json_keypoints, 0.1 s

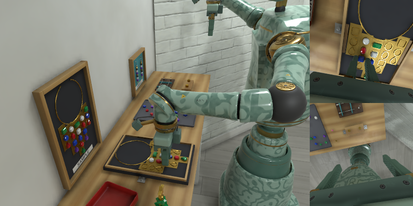R 334 -100 300, 0 0 -100, 0 -100 0, 110. L 423 529 36, -1 1 -100, 0 -100 -1, 20. Base. Camera 301 1080 558, 23 -84 -49, -97 -25 -4
{"right": {"points": [333.8, -99.8, 420.4, 333.5, -34.8, 300.3, 333.7, -164.8, 300.4]}, "left": {"points": [424.3, 528.1, 155.8, 423.4, 509.0, 35.7, 423.5, 548.7, 35.9]}, "base": [0.0, 0.0, 0.000]}

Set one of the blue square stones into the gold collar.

{"right": {"points": [333.7, -99.8, 420.4, 333.5, -34.8, 300.4, 333.7, -164.8, 300.4]}, "left": {"points": [424.8, 528.2, 160.7, 423.7, 508.8, 40.6, 423.9, 548.6, 40.8]}, "base": [0.0, 0.2, 0.000]}
